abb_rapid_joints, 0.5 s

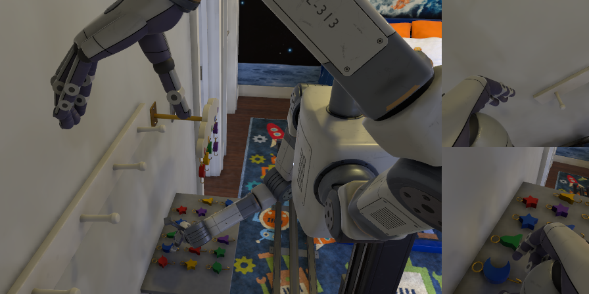R joints 5 13 -30 76 147 78 -35, 488 -282 43, 50 -5 -87, -11 -99 0, 29, tips 15 16 124, 16 77 126, 6 44 74, -10 40 66, -21 39 60. L joints 0 136 43 73 125 -96 15, 414 369 921, 0 0 -100, -100 0 0, 96, tips 15 12 123, 21 -106 124, 4 -106 125, -13 -107 122, -28 -104 102. Torso joints 941. Base. Camera 310 763 1120, 1 -85 -53, -100 -1 0
T_ROB_R: MoveAbsJ [4.8,13.4,-30.3,76.3,147.1,78.2,-35.4], vmax, fine, tool0;
T_ROB_R: g_MoveTo 28.8;
T_ROB_R: Set_thumb [15.2,16.5,124.5];
T_ROB_R: Set_index [15.5,76.9,125.9];
T_ROB_R: Set_middle [6.0,43.6,74.1];
T_ROB_R: Set_ring [-9.8,39.9,65.7];
T_ROB_R: Set_little [-21.1,39.3,59.7];
T_ROB_L: MoveAbsJ [-0.4,136.0,42.7,72.9,124.8,-95.6,15.3], vmax, fine, tool0;
T_ROB_L: g_MoveTo 96.0;
T_ROB_L: Set_thumb [15.0,12.0,123.1];
T_ROB_L: Set_index [21.1,-105.6,124.2];
T_ROB_L: Set_middle [4.0,-106.2,125.3];
T_ROB_L: Set_ring [-12.6,-106.9,121.5];
T_ROB_L: Set_little [-28.2,-104.4,102.2];
Set_torso [940.7];
Set_base [0.0,0.0,0.0];

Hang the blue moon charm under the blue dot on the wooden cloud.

T_ROB_R: MoveAbsJ [7.9,12.1,-30.1,70.6,147.2,75.6,-34.9], vmax, fine, tool0;
T_ROB_R: g_MoveTo 20.7;
T_ROB_R: Set_thumb [15.3,21.5,124.5];
T_ROB_R: Set_index [15.5,70.9,125.9];
T_ROB_R: Set_middle [6.1,43.2,73.9];
T_ROB_R: Set_ring [-9.8,39.9,65.8];
T_ROB_R: Set_little [-20.9,39.3,59.7];
T_ROB_L: MoveAbsJ [-0.5,136.1,42.7,72.8,124.8,-95.6,15.3], vmax, fine, tool0;
Set_base [0.0,-0.1,0.0];
